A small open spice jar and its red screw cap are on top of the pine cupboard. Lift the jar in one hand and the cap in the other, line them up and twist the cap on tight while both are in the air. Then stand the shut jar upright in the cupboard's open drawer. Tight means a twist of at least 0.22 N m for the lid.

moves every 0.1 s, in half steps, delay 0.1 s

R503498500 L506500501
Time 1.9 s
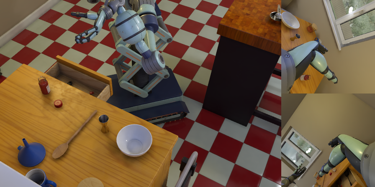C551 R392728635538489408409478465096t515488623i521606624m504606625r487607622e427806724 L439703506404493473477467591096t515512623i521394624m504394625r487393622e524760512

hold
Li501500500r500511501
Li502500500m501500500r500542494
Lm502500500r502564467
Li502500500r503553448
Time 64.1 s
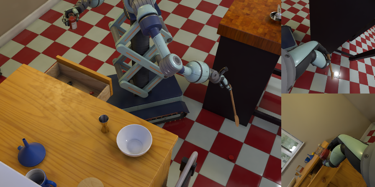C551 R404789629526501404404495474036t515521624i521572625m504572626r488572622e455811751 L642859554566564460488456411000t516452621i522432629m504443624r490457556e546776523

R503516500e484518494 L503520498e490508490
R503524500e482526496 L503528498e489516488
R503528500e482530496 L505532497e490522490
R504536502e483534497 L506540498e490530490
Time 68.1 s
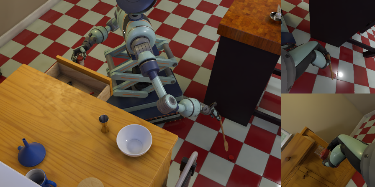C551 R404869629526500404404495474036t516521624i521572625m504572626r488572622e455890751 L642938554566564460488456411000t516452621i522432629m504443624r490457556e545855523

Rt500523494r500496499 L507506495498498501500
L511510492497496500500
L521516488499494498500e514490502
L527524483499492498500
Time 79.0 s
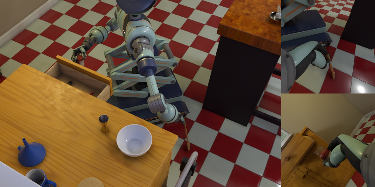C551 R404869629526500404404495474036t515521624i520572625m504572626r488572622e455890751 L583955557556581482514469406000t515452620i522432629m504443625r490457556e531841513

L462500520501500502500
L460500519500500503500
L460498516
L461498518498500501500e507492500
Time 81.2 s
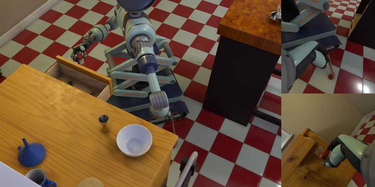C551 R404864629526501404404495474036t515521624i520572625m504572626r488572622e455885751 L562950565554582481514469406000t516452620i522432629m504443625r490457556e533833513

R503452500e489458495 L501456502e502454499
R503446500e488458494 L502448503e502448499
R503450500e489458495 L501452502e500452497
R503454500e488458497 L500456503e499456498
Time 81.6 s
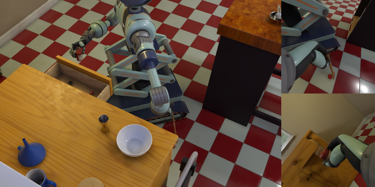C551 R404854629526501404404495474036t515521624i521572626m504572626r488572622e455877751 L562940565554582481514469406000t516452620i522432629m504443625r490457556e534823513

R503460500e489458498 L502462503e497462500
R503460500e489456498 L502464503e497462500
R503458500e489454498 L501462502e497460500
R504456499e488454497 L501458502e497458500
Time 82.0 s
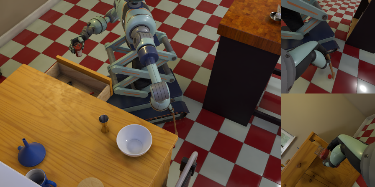C551 R404845629526501404404495474036t515521624i521572626m504572626r488572622e455868751 L562931565554582481514469406000t516452620i522432629m504443625r490457556e534814513

R504456499e488456497 L502458503e499456498
R503458500e488456497 L502460503e500458500
R503456500e488456497 L502458503e500458500
R503458500e486454498 L502460503e497458500
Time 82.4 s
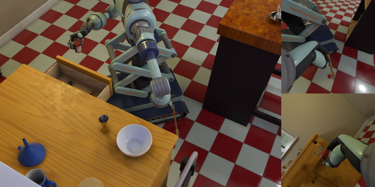C551 R404835629526501404404495474036t515521624i521572626m504572626r488572622e455859751 L562922565554582481514469406000t516452620i522432629m504443625r490457556e534805513

R503456500e485456496 L501458502e497456500
R502460499e485456496 L501462502e497460500
R502456499e487456495 L502460503e497458500
R503456500e488454497 L502460503e497458500
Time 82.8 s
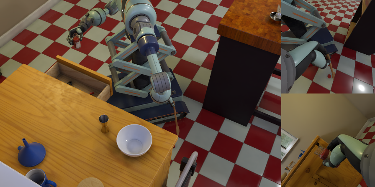C551 R404826629526501404404495474036t515521624i521572626m504572626r488572622e455850751 L562912565554582481514469406000t516452620i522432629m504443625r490457556e534796513

R506454501e486454498 L502456503e499456498
R504458499e486456498 L502458503e499456498
R503458500e485456496 L501460502e497458500
R503460500e485456496 L504462502e497460500
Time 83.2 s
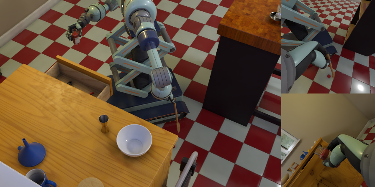C551 R404817629526501404404495474036t515521624i521572626m504572626r488572622e455841751 L562903565554582481514469406000t515452620i522432629m504443625r490457556e534786513

R503460500e485456496 L502462503e497462500
R503460500e485456496 L502462503e497462500
R503456500e485456496 L501460502e499458498
R503458500e485456496 L502460503e499458498
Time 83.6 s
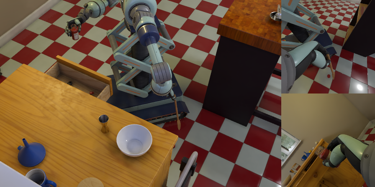C551 R404808629526501404404495474036t515521624i521572626m504572626r488572622e455832751 L562894565554582481514469406000t516452620i522432629m504443625r490457556e534778513

R504456499e485456496 L502460503e499458498
R504458499e485456496 L502462503e497460500
R503458500e485456496 L502460503e497458500
R503458500e485456496 L502460503e497458500
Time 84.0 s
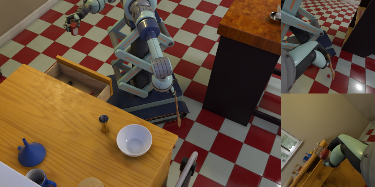C551 R404799629526501404404495474036t515521624i521572626m504572626r488572622e455823751 L562886565554582481514469406000t516452620i522432629m504443625r490457556e534769513

R503458500e485456496 L502460503e497458500
R504458499e483454497 L502462503e497460500
R504456499e482454496 L502460503e497458500
R503456500e482454496 L502458503e497456500
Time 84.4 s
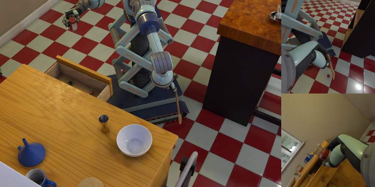C551 R404791629526501404404495474036t515521624i521572626m504572626r488572622e455814751 L562877565554582481514469406000t516452620i522432629m504443625r490457556e534760513

R503454500e484456494 L502456503e499454498
R503458500e483454497 L502460503e497458500
R504458499i499489497e483454497 L502460503e497458500
R504456499e482454496 L502458503e497456500
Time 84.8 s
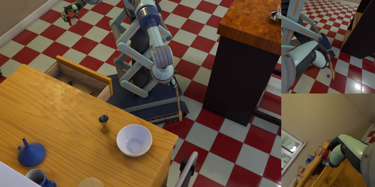C551 R404781629526500404404495474036t515521624i521572626m504572626r488572622e455805751 L562867565554582481514469406000t516452620i522432629m504443625r490457556e534751513

R506456501e482454496 L502460503e497458500
R504462502e483454497 L502466503e496464501
R503470500e482452498 L502472503e493470500
R503476500e482462498 L504478502e494476499
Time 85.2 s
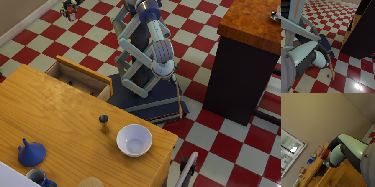C551 R404773629526501404404495474036t515521624i520572625m504572626r487572622e456796751 L562859565554582481514469406000t516452620i522432629m504443625r490457556e534742513

R503482500e480476497 L504484502e497482500
R504490499e481488494 L502490503e497490500
hold
hold
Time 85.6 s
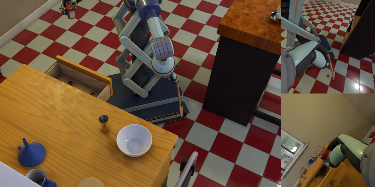C551 R404770629526501404404495474036t515521624i520572625m504572626r487572622e456790751 L562855565554582481514469406000t516452620i522432629m504443625r490457556e533739513

L502500503
R503494500
hold
L500498503
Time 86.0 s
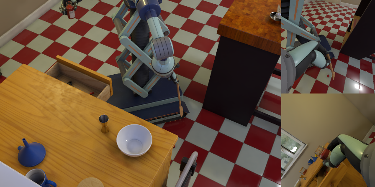C551 R404769629526501404404495474036t515521624i520572625m504572626r487572622e456790751 L562855565554582481514469406000t516452620i522432629m504443625r490457556e533739513

L493496500499502498500
L480492500497506495500
L464486498493510490500
L448480496490514485500
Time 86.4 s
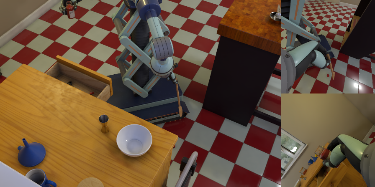C551 R404769629526501404404495474036t515521624i520572625m504572626r487572622e456790751 L560855564555581479512468406000t516452620i522432629m504443625r490457556e533738513

L430474491488518479500
L419472489485520476500
L414470490485522476500
L414468490484522474500
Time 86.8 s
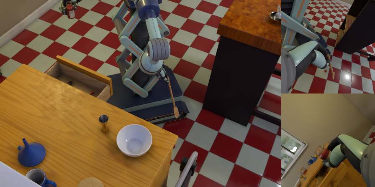C551 R404769629526501404404495474036t515521624i520572625m504572626r487572622e456790751 L545849562562570465495459409000t516452620i522432629m504443625r490457556e528741513

L413464488484522474500
L412456487485520476500e421538507
L416448486485518479500e420528508
L421440485485516479500
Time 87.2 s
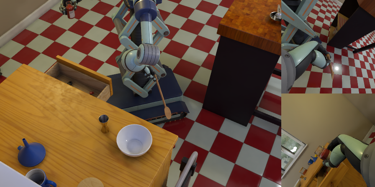C551 R404769629526501404404495474036t515521624i520572625m504572626r487572622e456791751 L525841558567553448473453416000t516452621i522432629m504443625r490457556e515749514

L427432488487514482500
L433424489490510485500
L440418489490506490500
L444414491491504491500
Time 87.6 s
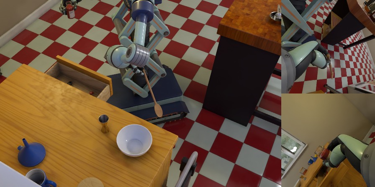C551 R404769629526501404404495474036t515521624i520572625m504572626r487572622e456791751 L508826555567540437458450424000t516452621i522432629m504443625r490457556e504750514

L449412490493502493500
L450412492493502493500e460474499
L450412492493502493500e446460500
L448410493493502493500e437448501
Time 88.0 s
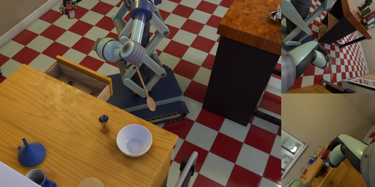C551 R404769629526500404404495474036t515521624i520572625m504572626r487572622e456791751 L496807553567533434454449427000t516452621i522432629m504443625r490457556e499744513

L448410493491502494500e436442504
L445412495490502497500e433436509
L441414500490502503500e430424513
Re481496494 L439416507490504507500e429418521
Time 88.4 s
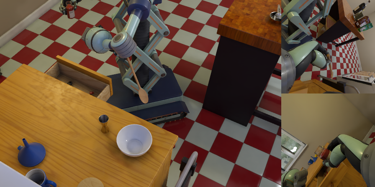C551 R404769629526501404404495474036t515521624i520572625m504572626r487572622e456791751 L483787551567527431451446431000t516452621i522432629m504443625r490457556e489731513

L435418512489506513500e426412531
L433422516488508518500e431404537
L432424522487508524500e435398547
L430428526487510527500e439402556
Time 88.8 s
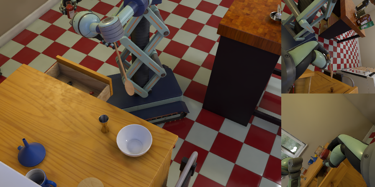C551 R404769629526501404404495474036t515521624i520572625m504572626r487572622e456791751 L468769553562528426454437438000t516452621i522432629m504443625r490457556e477711518

L429430528487510527500e446412558
L429432528487510529500e455420561
L428432527487512529500e461430560
L432438522487512529500e468434562
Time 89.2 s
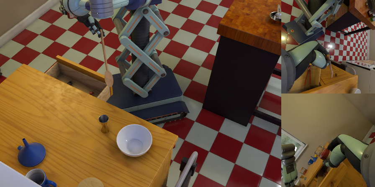C551 R404769629526500404404495474036t515521624i520572625m504572626r487572622e456791751 L451754558550532419465423447000t516452621i522432629m504443625r490457556e468690529

L437450511484514529500e474444556
L447468491483518527500e481468538
L461490469480520524500
L474512447480520520500
